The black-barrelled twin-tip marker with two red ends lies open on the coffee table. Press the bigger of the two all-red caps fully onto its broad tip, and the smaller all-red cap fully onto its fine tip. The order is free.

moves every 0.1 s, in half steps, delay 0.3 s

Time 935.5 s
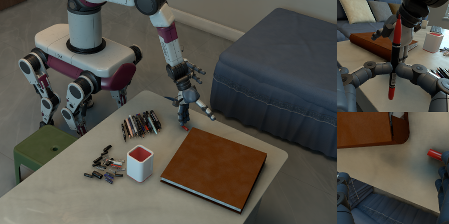C537 R556789623544585471429553547126t500424645i523575646m500575646r477574647e501667642 L541770670520500402402500480003t500513629i523411640m500492632r477423645e511751802

hold
hold
Ri500501499r500502499
Ri500509496r500509496
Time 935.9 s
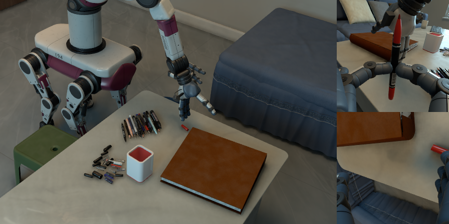C537 R556783623544585471429553547126t500424645i523575647m500574647r477574647e500660642 L541770670520500402402499480003t500513629i523411640m500492632r477423645e511751802

R500500500i500517491r500514493
Ri500522487r500519489
Ri500517489r500517489
Ri500512491r500513491
Ri500507494r500509493
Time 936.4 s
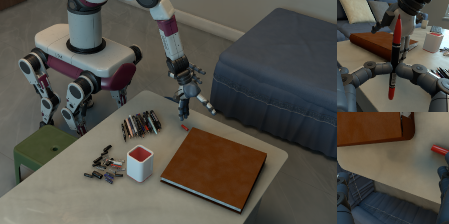C537 R556783623544585471429553547126t500424645i523586641m500574647r477585642e501660642 L541770670520501402402499480003t500513629i523411640m500492632r477423645e511751802

hold
hold
R498502500504506500500t500509500m500491500
R496504502506514500500t500512500m500488500
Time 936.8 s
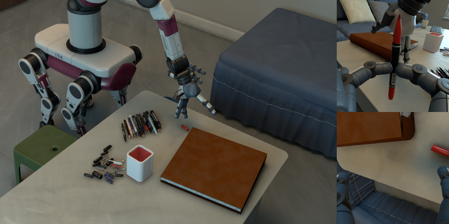C537 R556783623544585471429553547126t500424645i523601631m500574647r477600631e501660642 L541770670520501402402500480003t500513629i523411640m500492632r477423645e511751802

R496506504510524501500t500511499m500489499
R494508504514532501500t500509499m500490499
R492508501516536501500t500507500m500489500
R492508503516536499500t500507500m500488500e509504521
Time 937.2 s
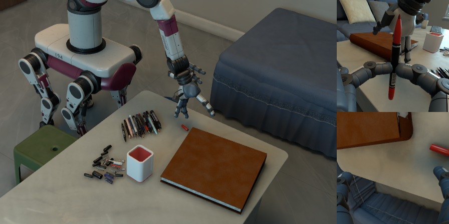C537 R556784623542586471432552552117t500432646i523603629m500566647r477602629e501660643 L541770670520501402402500480003t500513629i523411640m500492632r477423645e511751802

R494508504516536499500t500507500m500488500e504504506
R492510503516534501500t500507500m500488496e499508492
R492510503516534501500t500507499m500488490e492510475
R492508503516536501500t500508500m500487485e488510467
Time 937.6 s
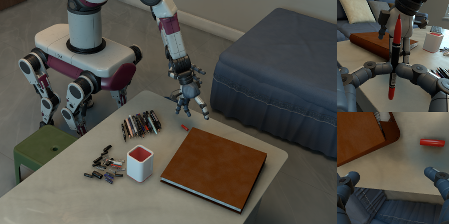C537 R554785624535589471447545572094t500441645i523603629m500552647r477602629e503661648 L541770670520500402402500480003t500513629i523411640m500492632r477423645e511751802

R492510503516536501500t500509498m500489488e488512467
R492510503516536501500t500510495m500490494e488514469
R492508503516534501500t500510491m500490498
R492508501516534501500t500510488m500494499
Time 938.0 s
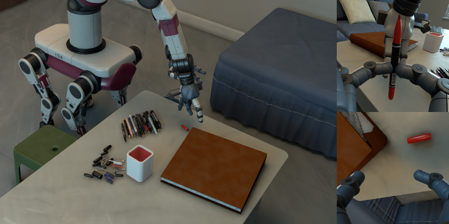C537 R553787625527592473468535588069t500449645i523603629m500535637r477602629e501662644 L541770670520500402402500480003t500513629i523411640m500492632r477423645e511751802

R492510501516536501500t500512488m500494499
R492510501516536501500t500510492m500496500
R492508503516534499500t500507496
R492508501516534499500t500506499
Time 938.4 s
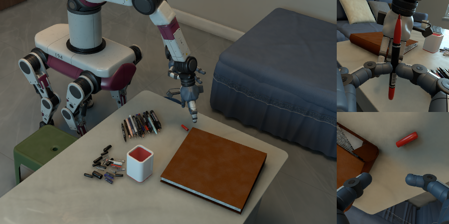C537 R551789626520595478491524597044t500462637i523603629m500524631r477602629e499665637 L541770670520501402402500480003t500513629i523411640m500492632r477423645e511751802

R492510503516536501500t500506501
R492510501516536501500t500504500i500499501m500498499
R492508501514534501500t500505499i500496504m500495498r500497503
R490508501514534501500t500500499i500499500m500499500r500501500
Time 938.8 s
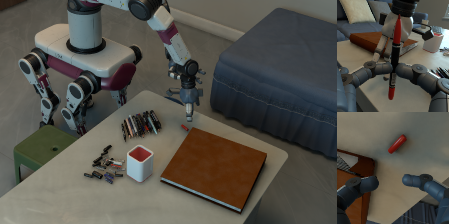C537 R549791626515598485517513598030t500472628i523603629m500520631r477602629e496668632 L541770670520501402402499480003t500513629i523411640m500492632r477423645e511751802

R492510503516536499500t500502499i500499501m500498499r500499501
R492510501516536499500t500501501i500502498m500503501r500501499
R492510503516534501500
R492508503516534501500r500502498
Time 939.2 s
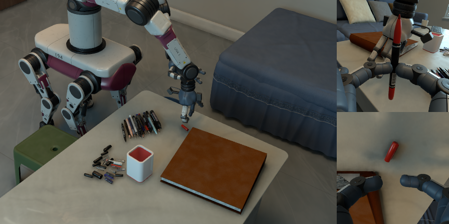C537 R547793627511599493545501590023t500477628i523600631m500517630r477602630e493672627 L541770670520501402402499480003t500513629i523411640m500492632r477423645e511751802

R492510501516536499500
R492508501516534499500
R492508503514528501500
R494506502510520501500r500503497
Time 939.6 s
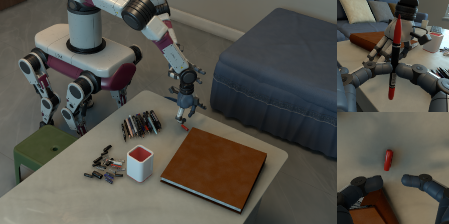C537 R545795628510600501563493577024t500478629i523602629m500519630r477601631e491674624 L541770670520501402402499480003t500513629i523411640m500492632r477423645e511751802

R498504500504510500500
R500500500
R500500500500500500500
hold
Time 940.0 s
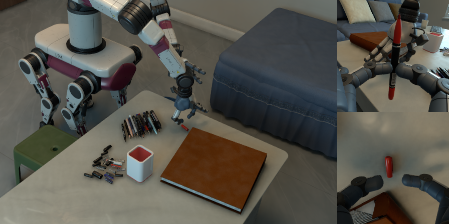C537 R544797628511599508578486561024t500478629i523602629m500520630r477601631e488677621 L541770670520501402402499480003t500513629i523411640m500492632r477423645e511751802

R500500500
R500506500
R500520500500498500500
R500534502
R500540500500498500500
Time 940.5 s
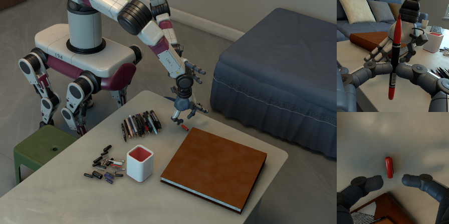C537 R544797628511599509579486560024t500478629i523602629m500520630r477601631e488677621 L541770670520501402402499480003t500513629i523411640m500492632r477423645e511751802

R500536500
R500528500
R500520500
R500514500
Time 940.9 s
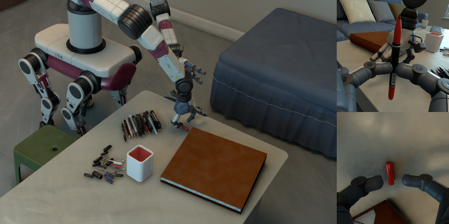C537 R544803628511599509578486561024t500478629i523602629m500520630r477601631e488683622 L541771670520501402402499480003t500513629i523411640m500492632r477423645e511751802

R500508500
hold
hold
Rt500504501m500495500r500502498
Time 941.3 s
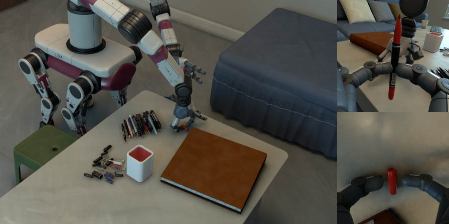C537 R544807628511599509578486561024t500478629i523602629m500520630r477601631e488687623 L541770670520501402402500480003t500513629i523411640m500492632r477423645e511751802

hold
Rm500495500
Rt500503501m500495500
Rm500495500
Rt500503501m500495500
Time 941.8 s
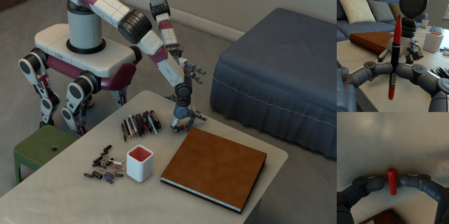C537 R544808628510599509578486561018t500481628i523602629m500517630r477600631e488688623 L541771670520501402402499480003t500513629i523411640m500492632r477423645e511751802

Rt500503501m500495500
Rt500503501m500495500
Rt500499500m500498499
Rt500501499i500496504m500495497r500500499
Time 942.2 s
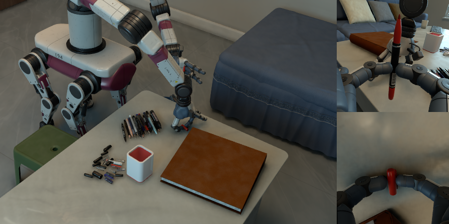C537 R544808628511599509578486561010t500484628i523602629m500511631r477600632e488688623 L541770670520501402402499480003t500513629i523411640m500492632r477423645e511751802

Ri500494505m500495496r500497502
Rt500503499i500494505m500494497r500496503
Ri500494505r500497502
Ri500494505m500493497r500498501
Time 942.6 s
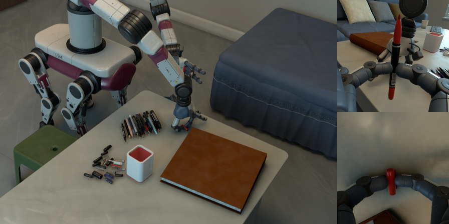C537 R544808628511599509578486561007t500485628i523602630m500510631r477599632e488688623 L541770670520501402402499480003t500513629i523411640m500492632r477423645e511751802

Ri500493505r500499501
Rt500504499i500495503m500492496
R498498500t500505498i500497502m500491495r500501499
R498492500i500495503
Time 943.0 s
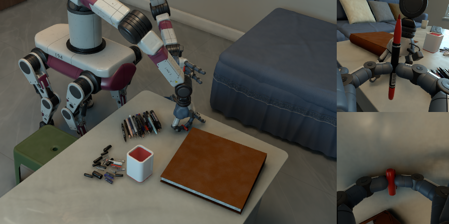C537 R544808628511599509578486561007t500485628i523594637m500509631r477589640e488688623 L541770670520501402402500480003t500513629i523411640m500492632r477423645e511751802

R500482498i500494503m500490494
R500472498i500496502r500497502
R500468500i500496502r500495503
R500470500i500495502
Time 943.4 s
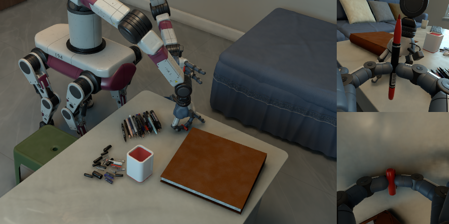C537 R544807628511599509578486561006t500485628i523589640m500509631r477589640e488687623 L541771670520501402402499480003t500513629i523411640m500492632r477423645e511751802

R500482500
hold
R500500502i500498501r500498501
hold
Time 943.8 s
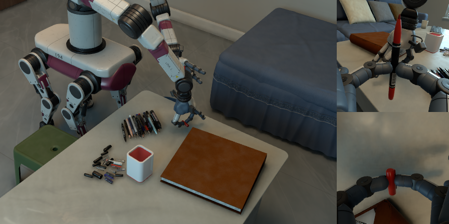C537 R544801628511599509578486561006t500485628i523582643m500509631r477585642e488681622 L541770670520500402402500480003t500513629i523411640m500492632r477423645e511751802

hold
R498492498506504498500t500505498m500489493r500498501
R498482496512508499500 Lm500513493
R496470494520514497500 Lt500492494m500512493
R496462494526518498500r500499500
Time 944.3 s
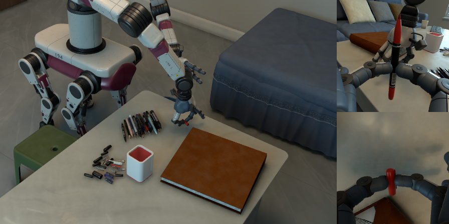C537 R544800628511599509578486561006t500485628i523578645m500509631r477583643e488680622 L541770670520501402402500480003t500513629i523411640m500492632r477423645e511751802

R495456490530522496500 L500502496
R495456490532522496500r500498500 L501506492
R495458492532522496500r500497501 L499510484502500500500
R495460492530522498500 L498514476
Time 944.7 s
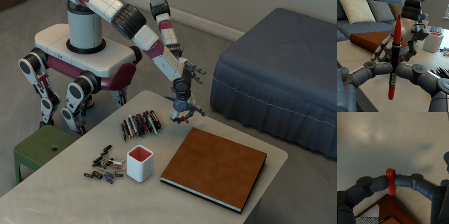C537 R543794627514597521583478551006t500485628i523578645m500509631r477581644e481679614 L541770670520500402402500480003t500513629i523411640m500492632r477423645e511751802

R494462494530522498500 L498518470502500500500
R494466496530520496500 L499522464504500500500t500492495
R496470496530520496500 L497524460
R496472498530522496500 L497524460504500500500
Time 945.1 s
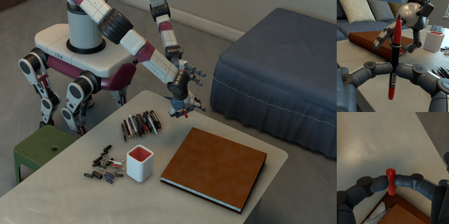C537 R542784626522589541590465528006t500485628i523578645m500509631r477578645e468680604 L541773666520501402402500480003t500513629i523411640m500492632r477423645e511753797

R496474500530522496500 L499524460504500500500
R496476500530522496500 L499524460504500500500
R496482502532520496500 L497526460504500500500
R496484502530520496500 L497526462
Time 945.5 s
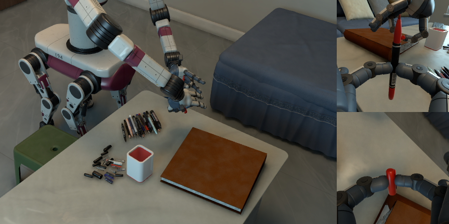C537 R542778625530579553591460508006t500485628i523578645m500509631r477578645e462683601 L540777659519503402402500481003t500513629i523411640m500492632r477423645e511754790

R496484502530522498500 L499524462504500502500
R496484504530522498500 L499522462
R496486504530522496500 L499520462504500500500
R496486502530522496500t500505499m500488492 L499518466
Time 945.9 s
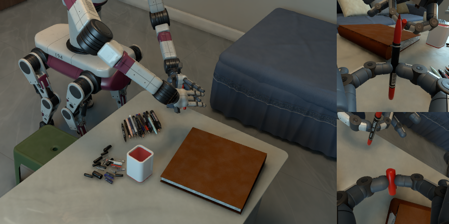C537 R541773626541565564590458485006t500485628i523578645m500509631r477578645e454688598 L540783650519505402402500481003t500513629i523411640m500492632r477423645e511755781

R496484504530520496500 L498512470
R496484504530520496500 L498508474
R496484504530522496500e460534499 L500506476
R496484504530522496500 L500504478
